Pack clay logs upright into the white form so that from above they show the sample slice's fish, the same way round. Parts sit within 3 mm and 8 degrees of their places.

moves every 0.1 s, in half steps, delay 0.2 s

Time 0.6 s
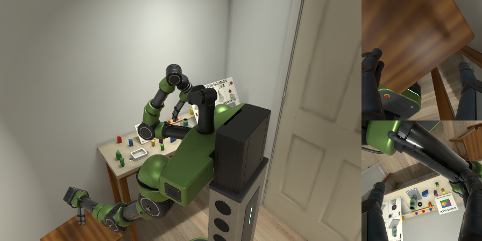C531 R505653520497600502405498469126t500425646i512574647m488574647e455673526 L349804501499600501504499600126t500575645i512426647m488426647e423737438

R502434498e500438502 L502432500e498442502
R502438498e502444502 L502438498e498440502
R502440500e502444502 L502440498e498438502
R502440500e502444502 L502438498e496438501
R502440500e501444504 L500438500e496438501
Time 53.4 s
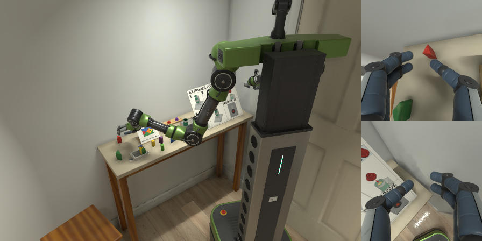C531 R621679661512564576599500484028t500477645i512522647m488522647e655704559 L401716581428562530566550556029t500523645i512477647m488477647e513696541

L470502521537460440500
L475502516527470452500
L486500510515482470500
hold
L500496500
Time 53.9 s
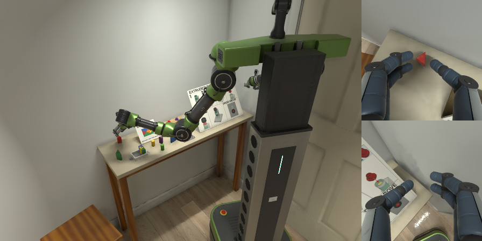C531 R621679661512564576599500484028t500477645i512522647m488522647e656704559 L394718585449580530555504583029t500523645i512477647m488477647e498689542

hold
hold
hold
L500506500
L500514500
L498528502
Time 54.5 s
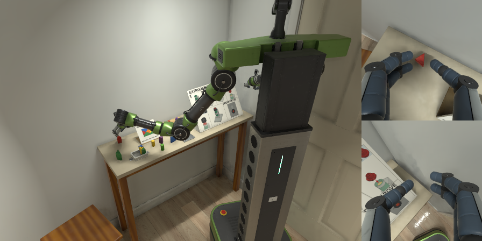C531 R621679661512564576599500484028t500477645i512522647m488522647e656704559 L394718586451582531553500585029t500523645i512477647m488477647e496687542

L495540503500498500500
L493548505
L491548505
L493540505
L495530503
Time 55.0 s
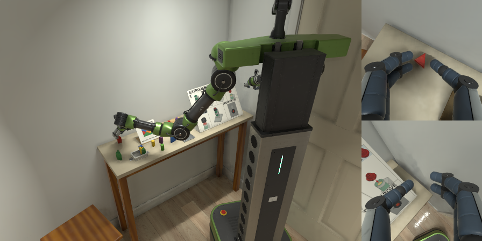C531 R621679661512564576599500484028t500477645i512522647m488522647e656704559 L393724586451582530553500585029t500523645i512477647m488477647e496687542

hold
hold
hold
L502498498
hold
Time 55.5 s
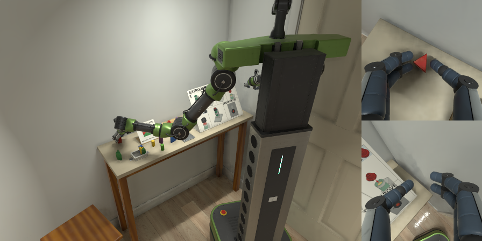C531 R621679661512564576599500484028t500477645i512522647m488522647e656704559 L391730587451582530553500585029t500523645i512477647m488477647e495687543

hold
Lt500493501i500509500m500506500
Lt500490501i500511500
Lt500493500i500506499m500506499
Lt500495499i500505499m500506499
Lt500498499i500501499m500501499
Lt500496498i500504499m500503499
Lt500494498i500504499m500504499
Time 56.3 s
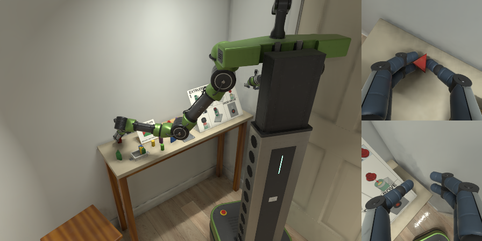C531 R621679661512564576599500484028t500477645i512522647m488522647e656704559 L392730587451582530553500585013t500515646i512486646m488483647e495687543

Li500504499
Lm500505498
hold
Lt500497499m500506498
hold
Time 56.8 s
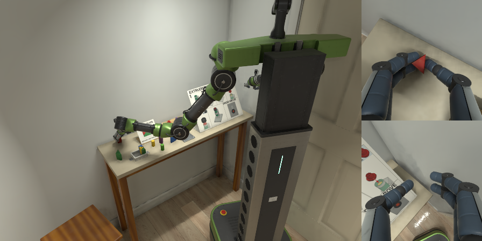C531 R621679661512564576599500484028t500477645i512522647m488522647e656704559 L392730587451582530553500585010t500513645i512487646m488483647e495687543

hold
L505486497
L507476493499502506500
L515468484490512525500
L523468476480524545500
L530468469468540563500
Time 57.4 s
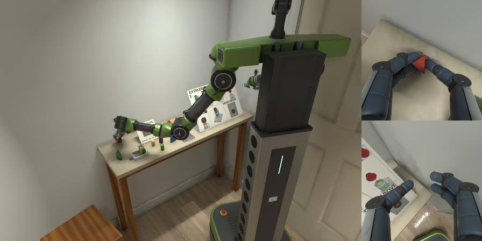C531 R621679661512564576599500484028t500477645i512522647m488522647e656704559 L392729587451582530553501585010t500513645i512488646m488483647e495687542

L533470465459550572500
L533470463450558574500
L533472463444562573500
L531474465439566568500
L529474464436568564500
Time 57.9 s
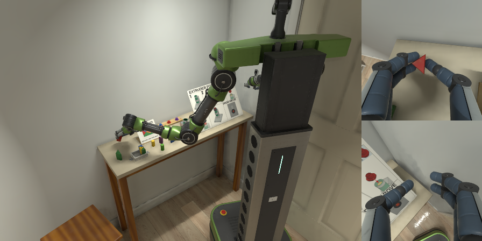C531 R621679661512564576599500484028t500477645i512522647m488522647e656704559 L396723581429564531565540565010t500513645i512488646m488483647e508694541

L529476464433572557500
L527478464430574551500
L527480464427574544500
L526480466426576538500
L526482466423576531500
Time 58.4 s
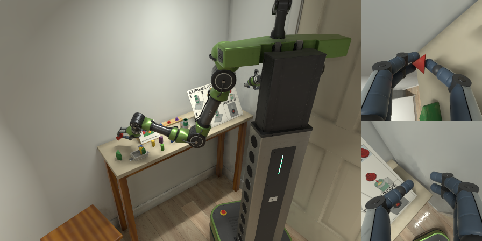C531 R621679661512564576599500484028t500477645i512522647m488522647e655704559 L401717574423546543554584507010t500513645i512488646m488484647e518698539

L526484466422578527500
L524484466419578520500
L524486466419580512500
L524486468418578504500
L524486468419578498500
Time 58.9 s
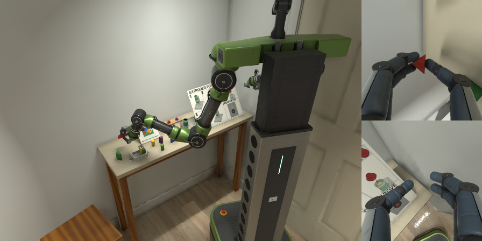C531 R621679661512564576599500484028t500477645i512522647m488522647e655704559 L406715568438556555520579442010t500513645i512488646m488484647e518698538

L524488468419578490500
L524490468420576482500
L526492468420576472500
L526492468421572464500
L526494468422570456500
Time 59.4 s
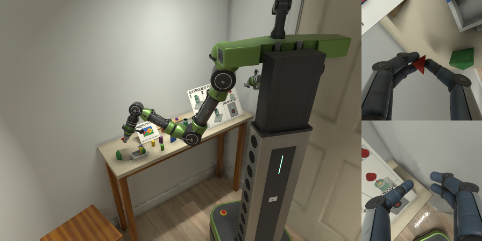C531 R621679661512564576599500484028t500477645i512522647m488522647e655704559 L411713562467585541478536409009t500513645i512488646m488486646e511695541

L524494470424566448500
L524498468428562438500
L526498470431558431500i500504499m500503499
L526502468436552428500
L526502470442544427500
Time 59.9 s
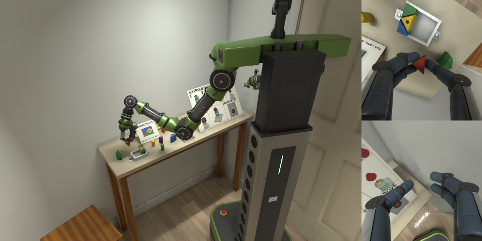C531 R621679661512564576599500484028t500477645i512522647m488522647e656704559 L416713555507600497440502420009t500513645i512488646m488486646e500689548

L523502474452534437500
L518502477464526449500
L513500484477516468500
hold
hold
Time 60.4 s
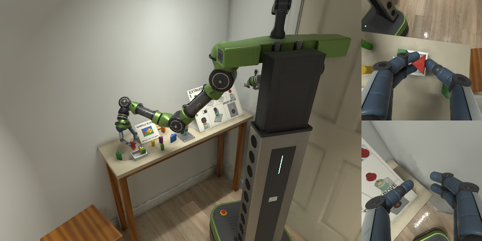C531 R621679661512564576599500484028t500477645i512522647m488522647e656704559 L422714548542579455421508439009t500513645i512488646m488486646e492682555

hold
hold
L502504498498496500500
L502508498496494497500
L502514498496494497500
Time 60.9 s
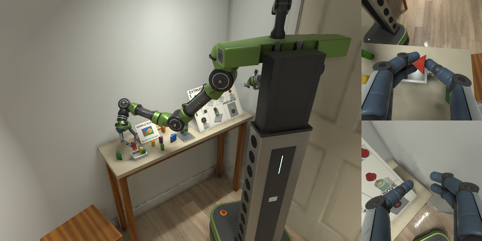C531 R621679661512564576599500484028t500477645i512522647m488522647e656704559 L422714547546573449420510442009t500513645i512488646m488486646e491681556

L502520498496494499500
L502528500498496500500
L504536501
L504544501
L504546499
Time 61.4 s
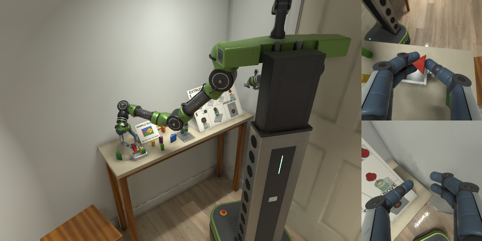C531 R621679661512564576599500484028t500477645i512522647m488522647e656704559 L423717547549571449422510438009t500513645i512488646m488486646e490680556

L502542498
L500536498
L500526498
L500520498
L503512496
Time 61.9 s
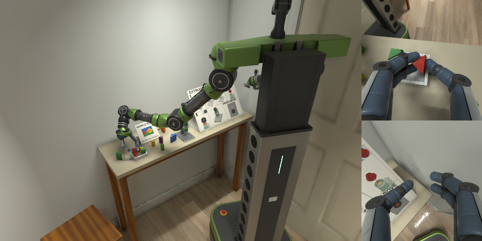C531 R621679661512564576599500484028t500477645i512522647m488522647e656704559 L423726547549571449422510438009t500513645i512488646m488486646e490680556

hold
hold
hold
L505502497t500498500
L505504497t500499500i500501500m500501500
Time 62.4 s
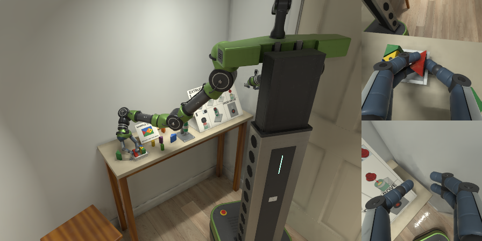C531 R621679661512564576599500484028t500477645i512522647m488522647e656704559 L422728547549571449422510438007t500512644i512490646m488486646e490680556

Lt500501500i500499500m500499500
L505504497t500502500i500497500m500498500
L505496497t500504500i500496500m500496500
L505486497
L502468498
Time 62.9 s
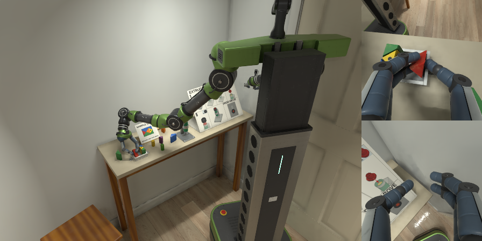C531 R621679661512564576599500484028t500477645i512522647m488522647e656704559 L422729547549571450422510438011t500514645i512488646m488484646e490680556

L502454498
L502442498
L502438498
L502446498
L502458498
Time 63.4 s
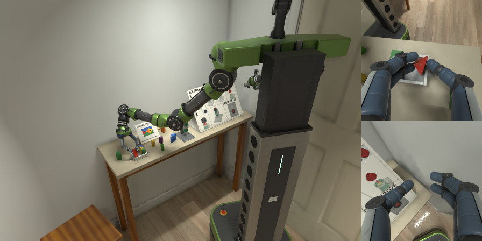C531 R621679661512564576599500484028t500477645i512522647m488522647e656704559 L423722547549571450422510438016t500517645i512486646m488481646e490680556

L502474498t500501500i500498500m500501500
Lt500502500i500497500
hold
Li500498501
hold
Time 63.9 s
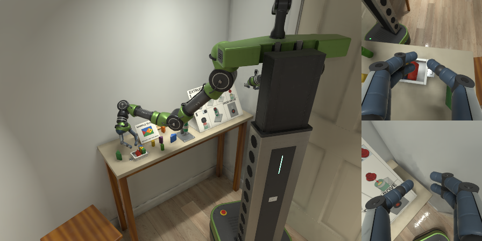C531 R621679661512564576599500484028t500477645i512522647m488522647e656704559 L423716547549571450422510438018t500518645i512484646m488482646e490680556

hold
hold
L502494498506492511500t500509501i500491500m500491501
L505492497514482525500t500517501i500483500m500483501
L507486495523466543500m500484500
L509484495531452556500t500510500
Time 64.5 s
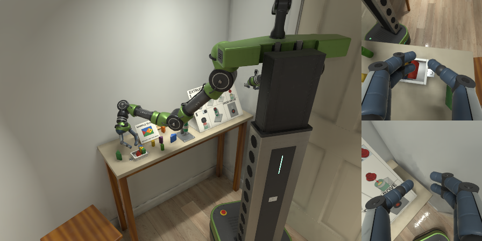C531 R621679661512564576599500484028t500477645i512522647m488522647e656704559 L423716547549572450422510438022t500520645i512481647m488481646e490680556

L511482496537440565500
L513482494540432570500
L513484496544430573500
L515484497546432573500
L515486497550430572500
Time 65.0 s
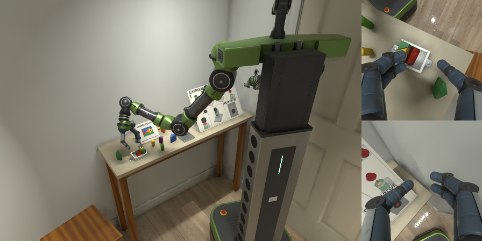C531 R621679661512564576599500484028t500477645i512522647m488522647e656704559 L423714547529594480445499417053t500536646i512465647m488465646e497687550

L517486497551428568500
L517488497554424562500
L516490499557422557500
L514494498561418547500
L514496500564416540500
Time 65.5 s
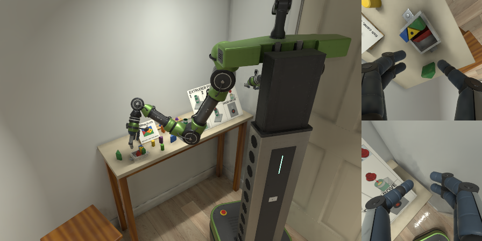C531 R621679661512564576599500484028t500477645i512522647m488522647e656704559 L425712548481597516488514402054t500536646i512465647m488465646e512696542

L514500500568414530500
L514504500569414522500
L512506500571412513500
L510508500572412507500
L508508501571412498500
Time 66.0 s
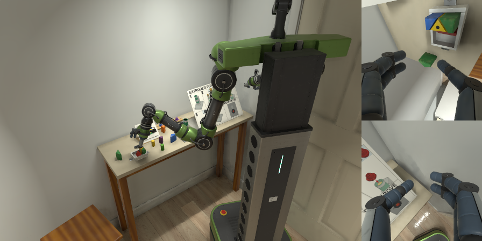C531 R621679661512564576599500484028t500477645i512522647m488522647e655704559 L426711549442575531531556424054t500536646i512465647m488465646e528701537

L508508501570412492500
L506506501570410486500
L506506501567410479500
L506506501563410475500
L504508501560410468500
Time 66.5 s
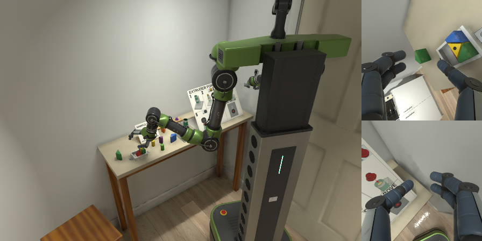C531 R621679661512564576599500484028t500477645i512522647m488522647e655704559 L427712549425562522560579487054t500536646i512465647m488465646e535703535

L504508503555408463500
L502508502550408458500
L501508504545408453500
L502508502540408448500
L502508502536406445500
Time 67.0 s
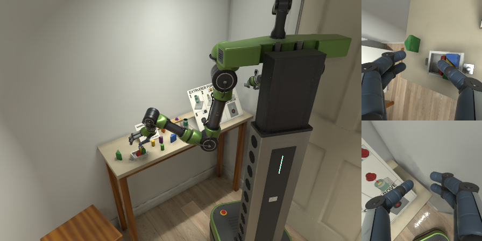C531 R621679661512564576599500484028t500477645i512522647m488522647e655704559 L427714550431572502561556556054t500536646i512465647m488465646e532702535

L502508502534406447500
L502510502533404449500
L502510500533404453500
L500510500532406455500
L500510500530410459500
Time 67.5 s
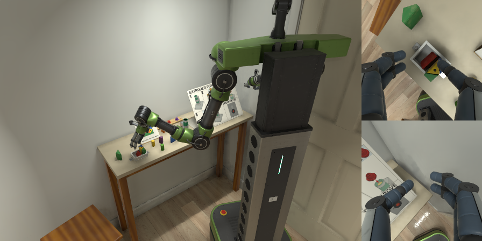C531 R621679661512564576599500484028t500477645i512522647m488522647e655704559 L428717550465593488524521595054t500536646i512465647m488465646e521699536

L500510500525426464500
L502508500519444473500
L502506498511466484500
hold
hold
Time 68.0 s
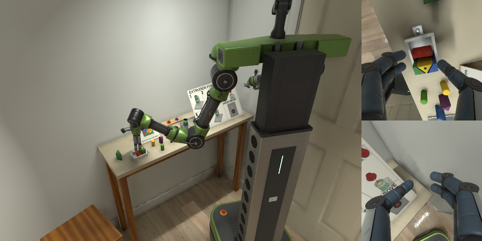C531 R621679661512564576599500484028t500477645i512522647m488522647e655704559 L428720551497600496471503596054t500536646i512465647m488465646e514697535

L502498498
hold
hold
L502502498
L504510499502498500500
L504520499
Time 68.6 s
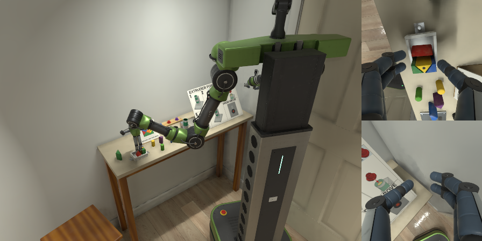C531 R621679661512564576599500484028t500477645i512522647m488522647e655704559 L428720550501600498464502593054t500536646i512465647m488465646e514697535

L504530499
L504536499
L504540499
L504536499
L502528498500500500500
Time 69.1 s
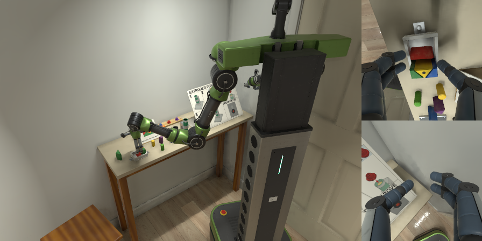C531 R621679661512564576599500484028t500477645i512522647m488522647e655704559 L429725551501600499463502593054t500536646i512465647m488465646e516698535

L502520498
L502514498
hold
hold
L502502498
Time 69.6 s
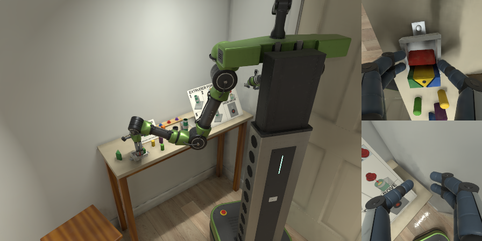C531 R621679661512564576599500484028t500477645i512522647m488522647e655704559 L429731551501600499463502593054t500536646i512465647m488465646e518698535

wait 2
Lt500495500i500505500m500505500
hold
Lt500495500m500505500
Lt500500499i500505500m500505500
Lt500499499i500501500m500501500
Lt500495499i500502500m500503500
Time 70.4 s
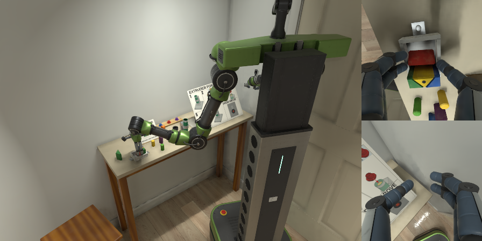C531 R621679661512564576599500484028t500477645i512522647m488522647e655704559 L429731551501600498463502593049t500535646i512469647m488468647e518698535

Lt500493499i500503499m500504499
hold
hold
Li500501500
hold
hold
L503500496
L503498496
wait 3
Lt500495499i500499500m500504499
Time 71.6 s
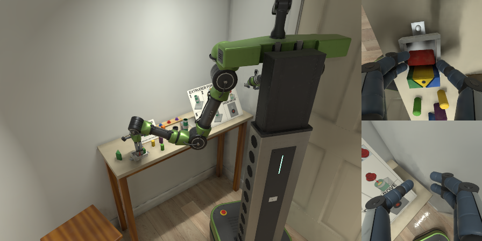C531 R621679661512564576599500484028t500477645i512522647m488522647e655704559 L429731551501600499463502593047t500534645i512472646m488467646e518698535

Lt500499500i500496501m500500499
Lt500503500i500492501m500496500
Lt500505500i500491500m500494500
L502498498t500505500i500491500
Lt500503500i500493500
Li500498500
hold
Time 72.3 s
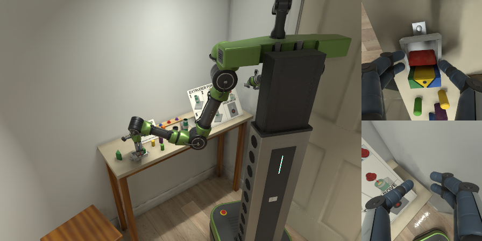C531 R621679661512564576599500484028t500477645i512522647m488522647e655704559 L429731550501600499463502593059t500539645i512462646m488463646e518698535

L502496498500498500500i500501500
L502494498502494500500
L502488498502488500500
L502484498502480502500
L504478499502476502500
L506476499502476502500
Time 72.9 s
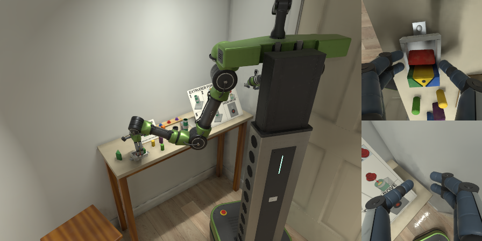C531 R621679661512564576599500484028t500477645i512522647m488522647e655704559 L429730551501600499459501591060t500539645i512461646m488462646e518698535

L510476502502480500500
L510478502
L510484502
L506490501
hold
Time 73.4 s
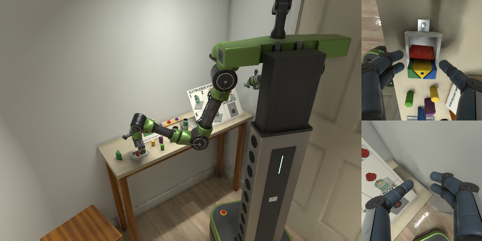C531 R621679661512564576599500484028t500477645i512522647m488522647e655704559 L430726551501600500447500585060t500539645i512461646m488462646e520699535

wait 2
Lt500502501i500499501m500498501
Lt500511503i500490503m500489503
Lt500521503i500482503m500477503
Lt500527501i500471500m500474501
Lt500524498i500474498m500475498
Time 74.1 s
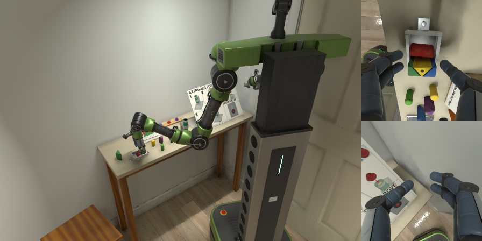C531 R621679661512564576599500484028t500477645i512522647m488522647e655704559 L430725551501600500447500585067t500542647i512459648m488459647e520699535

Lt500516497m500484497
hold
hold
Li500499499
Lt500492500i500508500m500508500
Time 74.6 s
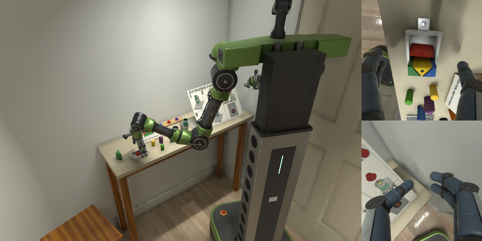C531 R621679661512564576599500484028t500477645i512522647m488522647e655704559 L430725551501600500447500585126t500574646i512427647m488427647e520699535

Lt500489500i500511500m500512500
Lt500489499i500511499m500511499
Lt500490499i500510499m500510499
Lt500490499i500510499m500511499
Lt500488500i500512500m500512500
Lt500488500i500512500m500513500
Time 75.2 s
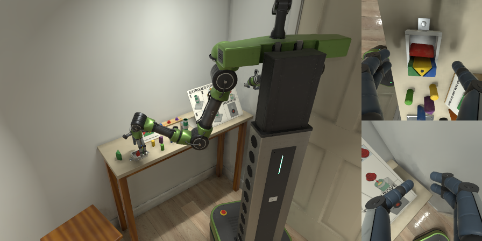C531 R621679661512564576599500484028t500477645i512522647m488522647e655704559 L430725551501600500447500585104t500562646i512440647m488440646e520699535

Lt500487496i500513496m500513494
Lt500488491i500512491m500513490
Lt500491490i500508492m500506493
Lt500495493i500505493m500504493
Lt500499500i500501500m500500499
